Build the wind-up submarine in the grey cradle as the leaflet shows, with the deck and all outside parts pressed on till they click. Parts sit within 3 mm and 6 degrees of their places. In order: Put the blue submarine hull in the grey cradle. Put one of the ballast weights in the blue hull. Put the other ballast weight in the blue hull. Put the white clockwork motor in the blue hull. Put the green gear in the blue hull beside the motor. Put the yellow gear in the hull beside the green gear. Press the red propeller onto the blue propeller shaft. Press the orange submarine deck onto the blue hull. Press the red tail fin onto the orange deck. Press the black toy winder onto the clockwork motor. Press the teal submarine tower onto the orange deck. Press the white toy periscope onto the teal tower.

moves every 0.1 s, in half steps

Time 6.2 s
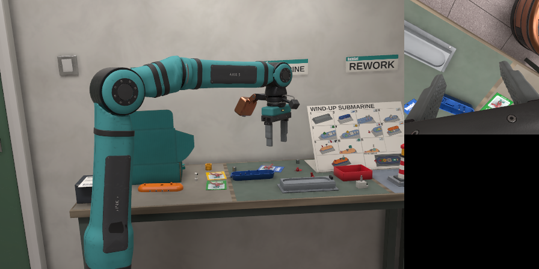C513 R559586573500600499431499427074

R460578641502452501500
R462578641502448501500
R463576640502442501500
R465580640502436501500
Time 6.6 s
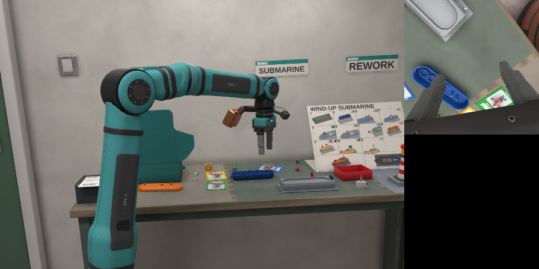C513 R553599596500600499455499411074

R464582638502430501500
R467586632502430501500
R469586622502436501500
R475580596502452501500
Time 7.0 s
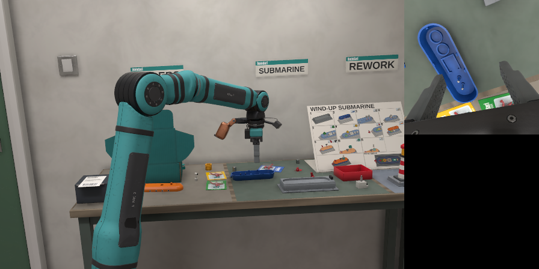C513 R548611616500600499488499401074

R481568568502470501500
R488542534
R493520514502494501500
hold
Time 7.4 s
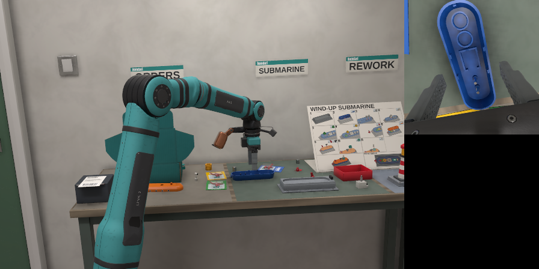C513 R545622627500600499506499400074

hold
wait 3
R499494497
R500494496
hold
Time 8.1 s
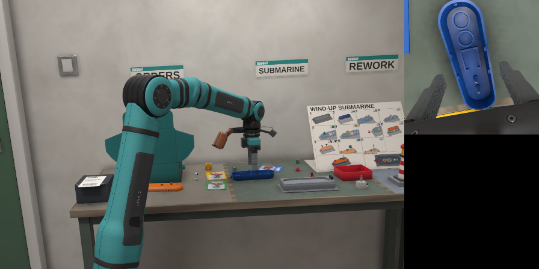C513 R545622627499600500506500400074

hold
R499496497
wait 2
R498512499501500498500
R498528499
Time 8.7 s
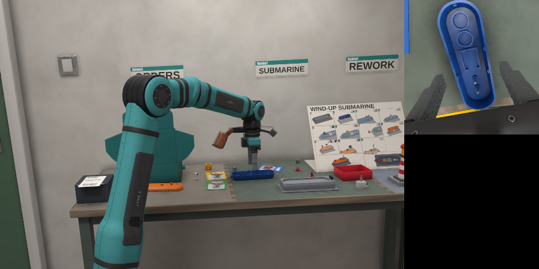C513 R545622627499600500506500400074

R496546498
R497550496
R499538497
hold
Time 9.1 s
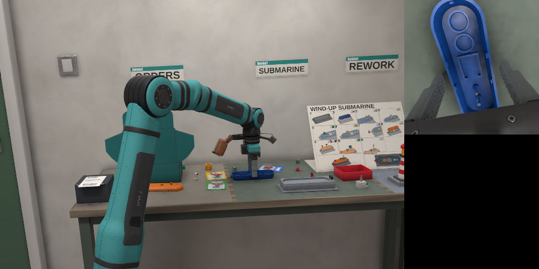C513 R545630627500600500506500400074

R499504497
hold
hold
R499496497500500500478
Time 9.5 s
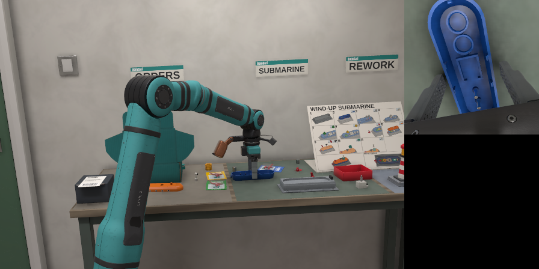C513 R545631627500600500506500400074

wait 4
R498498499500500500494
hold
hold
hold
R499486497
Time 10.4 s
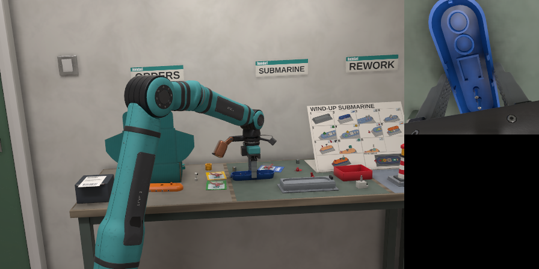C513 R545631627500600500506500400057

R502472496
R515450487
R530432474
R559424455
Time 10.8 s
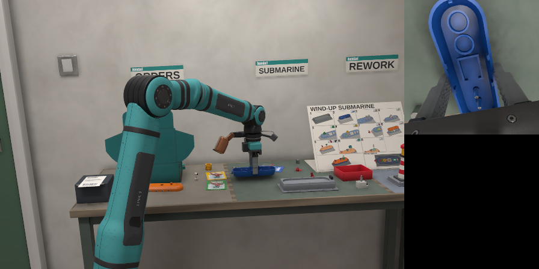C513 R547625626500600500506500400057

R584426438
R607440422
R616454413500502500500
R619466408
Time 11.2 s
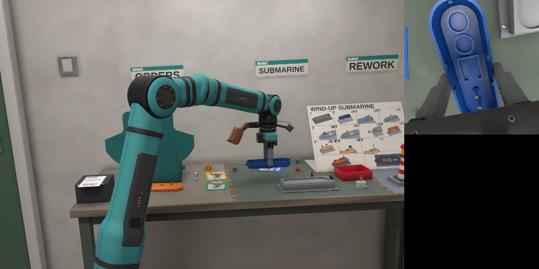C513 R562615615499600500506500400057

R618476403499504497500
R617490402499504497500
R611502404
R593520420500504500500
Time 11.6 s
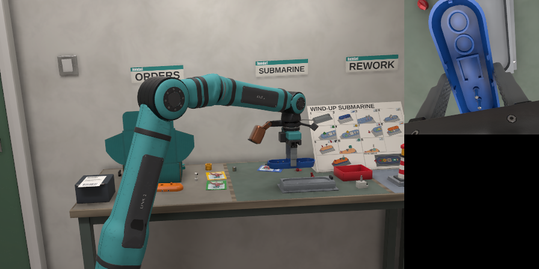C513 R579612601500600500504500400057

R571532438
R541536464
R520530481
R503516493499500497500
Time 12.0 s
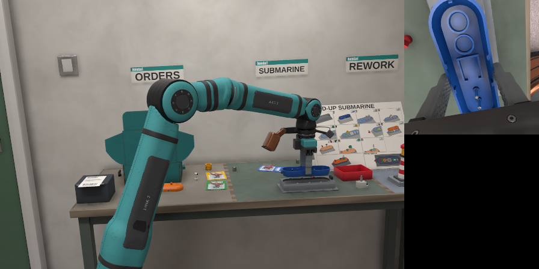C513 R591618592500600500503500400057

hold
hold
R499498497
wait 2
R498502499
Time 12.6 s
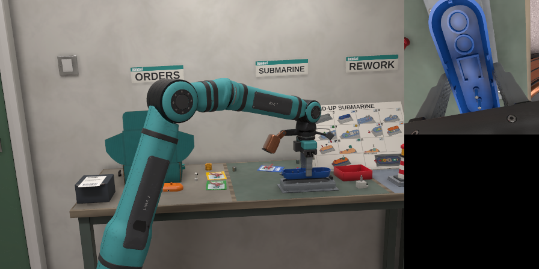C513 R591619591500600500503500400057

R498508499
R498512499
R499514497
R499514497
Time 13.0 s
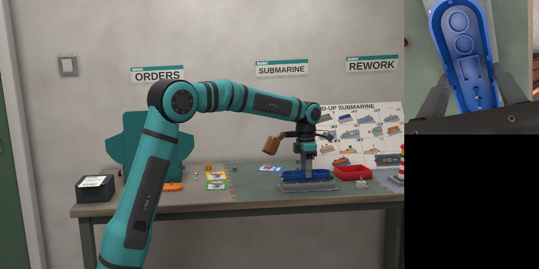C513 R591621592500600500503500400057

R499514497
R498514499
R498514499
hold
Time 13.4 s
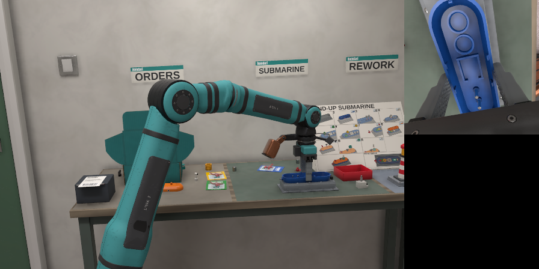C513 R591624592501600500503500400057

R499504497
hold
hold
R499500497500500500513
hold
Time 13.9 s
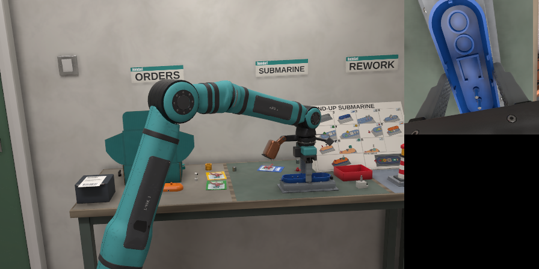C513 R591625592500600500503500400057

hold
hold
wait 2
R499468497
R495442502
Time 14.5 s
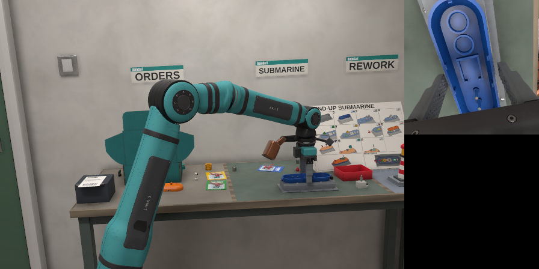C513 R591625592500600500503500400070

R482426516
R461432537500500500462
R434454566
R409472590
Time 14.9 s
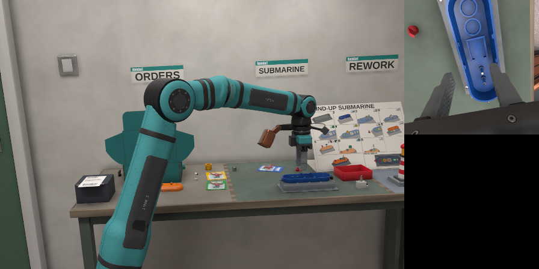C513 R587615595500600500503500400049

R392488604
R382498610
R379504611
R379508611
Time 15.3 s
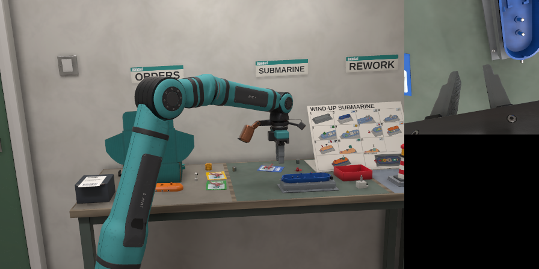C513 R568613614501600499503499400032

R381508612
R381508612
R381510612
R381512612
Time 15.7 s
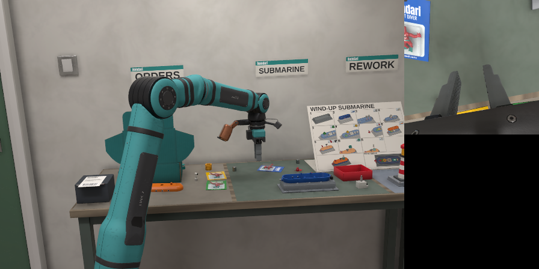C513 R549615633501600499502499400032

R385520609
R390528603
R412538580502498501500
R434540555
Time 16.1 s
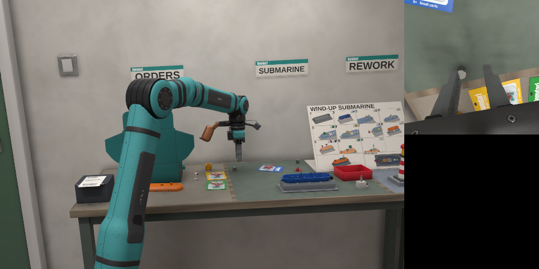C513 R531620650501600499503499400032

R465530528
R483514512
hold
hold
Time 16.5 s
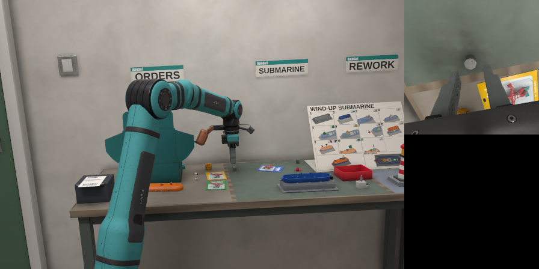C513 R526624654500600500503500400032

hold
R499514497
R499528497
R499538497
R499534497
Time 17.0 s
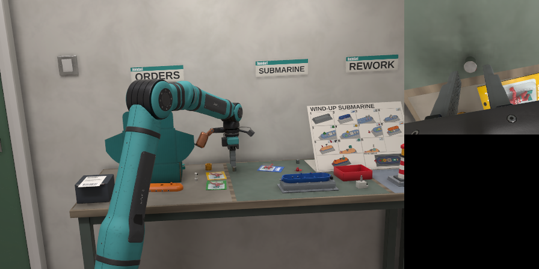C513 R526628654500600500503500400032

R499520497
hold
hold
hold
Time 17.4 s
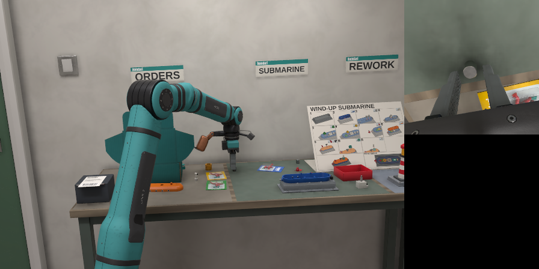C513 R526631654500600500503500400032

R498498499502500501468
hold
hold
R499496497500500500500
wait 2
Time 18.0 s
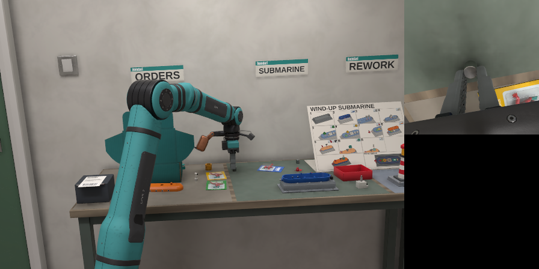C513 R526631654500600500503500400016

R499486497
R502472496
R518454486
R539444470
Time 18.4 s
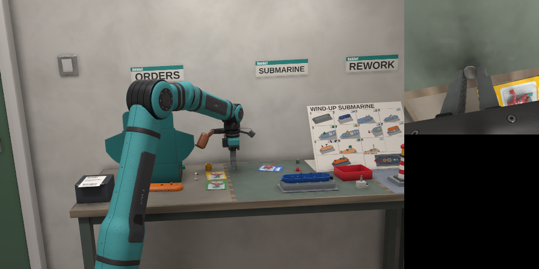C513 R527628654500600500503500400016

R570442445
R595448425
R614456412
R621464407
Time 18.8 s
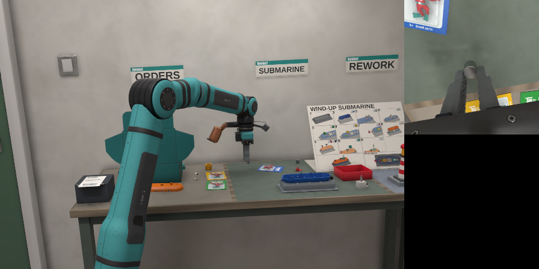C513 R543619642499600501503501400016

R625472404498502499500
R624476401
R624478401
R622478400
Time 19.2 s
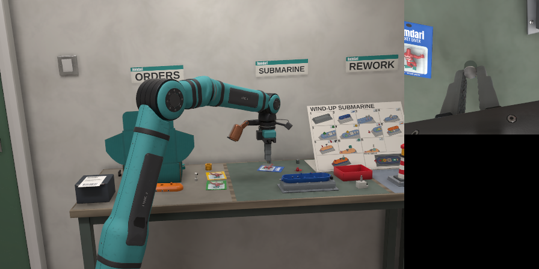C513 R561616628499600500503500400016

R622480400
R621480398
R623482399
R621486398
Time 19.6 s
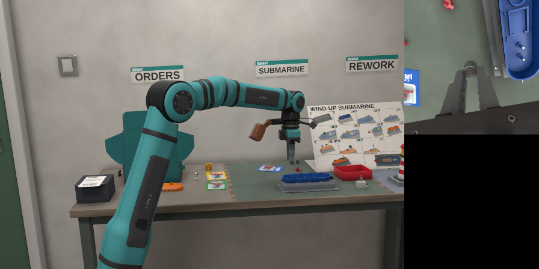C513 R581613612499600500503500400016

R620492400
R616500404
R598514418
R576528436
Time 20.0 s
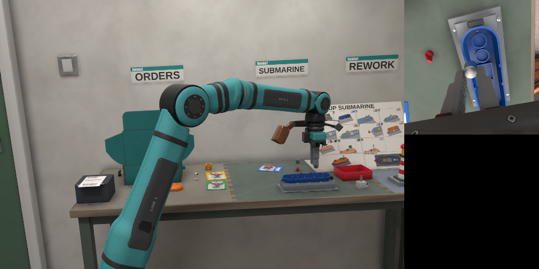C513 R601613595499600500503500400016

R545538461
R520542481
R505532494501500498500
R499516497
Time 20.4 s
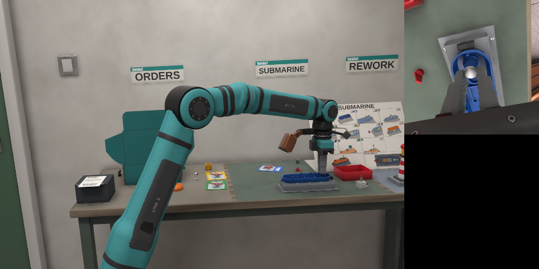C513 R605619592500600500503500400016

hold
hold
hold
R499500497
R499504497499502502500
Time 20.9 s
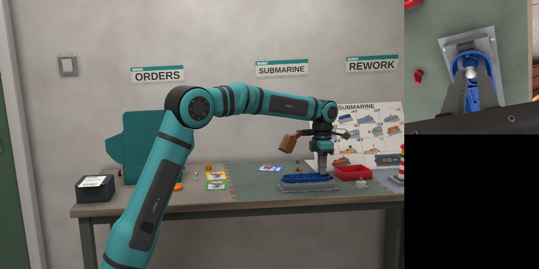C513 R606620592500600500503500400016

R499514497
R499520497
R499516497
hold
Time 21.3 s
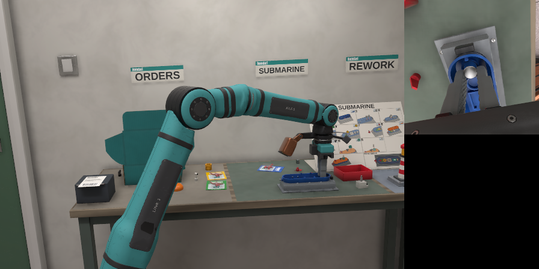C513 R606624592499600500502500400016

hold
R499498497
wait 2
R499498497502500501510
R499498497502500501506
hold
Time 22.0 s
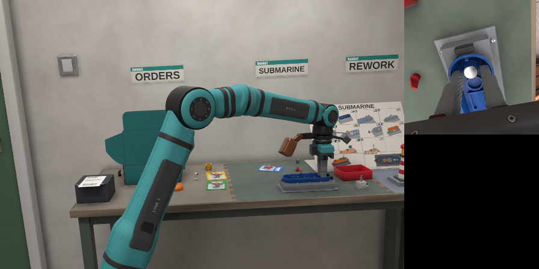C513 R606624592499600500502500400026

hold
hold
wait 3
R498472499
R496448503
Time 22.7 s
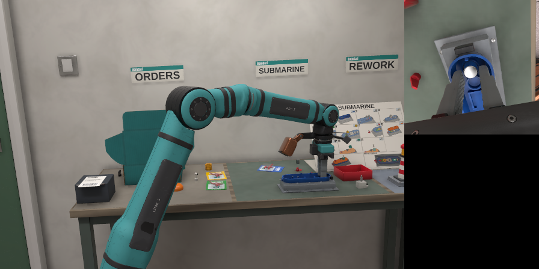C513 R606622592499600501502501400022

R492438521499496497500
R483450545500494496505
R472472584501490494500
R460490614501488494500
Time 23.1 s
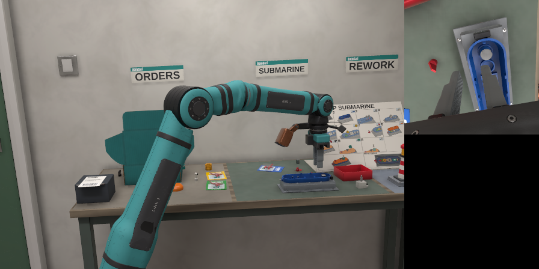C513 R603615600501600500505500400027

R451504636501484494500
R447514645501484494500
R446522647501482494500
R446524647502484492500
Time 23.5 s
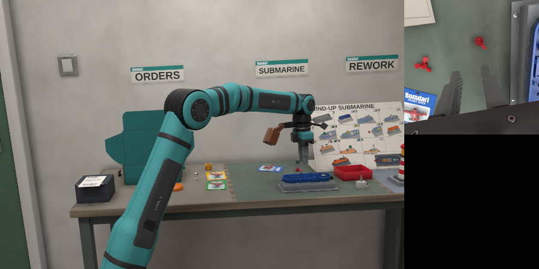C513 R595618624505600500514500401027

R446524647503482493500
R447526650503482495500
R451524652503480495500
R458522650503478495500
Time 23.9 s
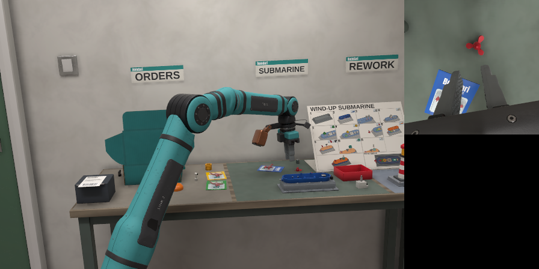C513 R588622645508600501523500403027

R470516645503474495500
R484508632504472495500
R509496604504470495500
R534486569504470497500
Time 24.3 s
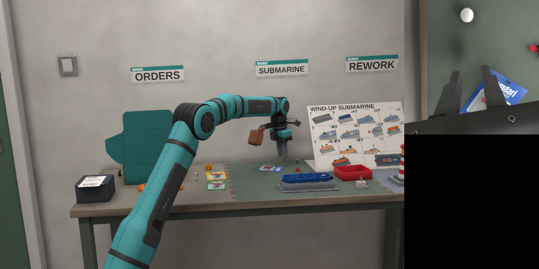C513 R584624668510599504537500407027

R565476535503470495500
R585476511503474495500
R584494500503484493500
R567510494506496492500
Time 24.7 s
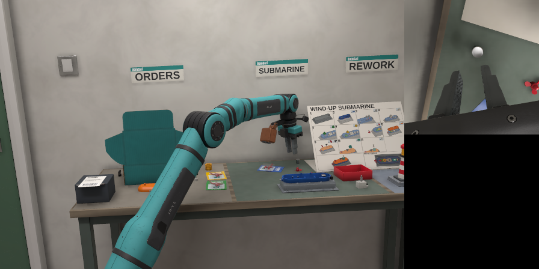C513 R598622673512599507551500414027

R540516495
R518508495
hold
hold
hold
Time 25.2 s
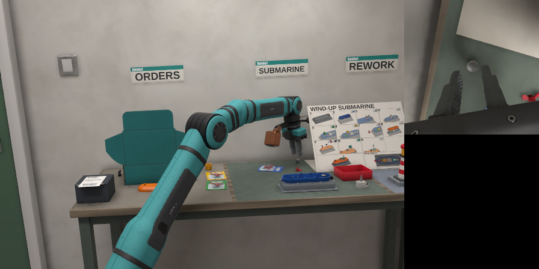C513 R601624672515599509550500414027

R502512496
R505526498
R505536498
R504532500
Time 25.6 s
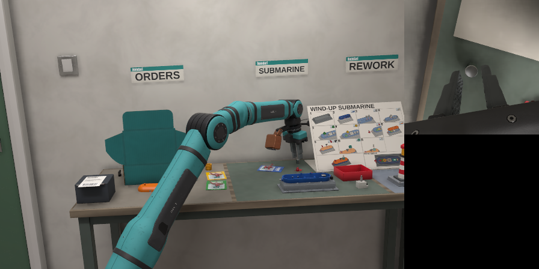C513 R602628672515599509550500414027

R503520499
hold
hold
hold
hold
